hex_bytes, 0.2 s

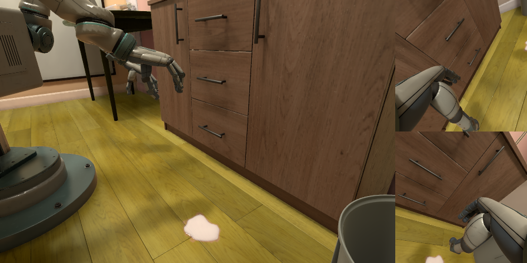R -86 125 600, 23 97 10, 94 -25 25, 47, tips 15 14 122, 21 76 123, 4 77 123, -12 77 119, -28 80 107. L -243 198 948, -1 100 0, -99 -1 -12, 93, tips 15 10 122, 21 -103 119, 4 -105 123, -13 -106 119, -28 -102 98. Camera 533, -1 38 92, 100 3 0

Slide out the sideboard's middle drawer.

9DB94382671C83D76A8C880182F8018008048028007E18018007DA7FF800800800801800800800800800000800800800800800800800800800800800800800800800
